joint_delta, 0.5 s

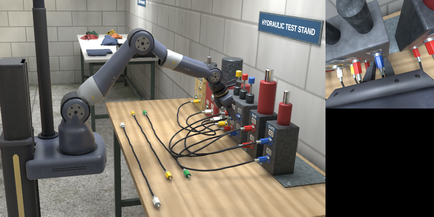R joints 0 50 60 1 41 -1, 738 3 140, 49 1 -87, 1 -100 -1, 25. Torso joints 515. Base. Camera 49 -1508 694, 23 93 -30, 97 -23 2

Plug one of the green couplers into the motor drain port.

R501423581504497492512 B499500500
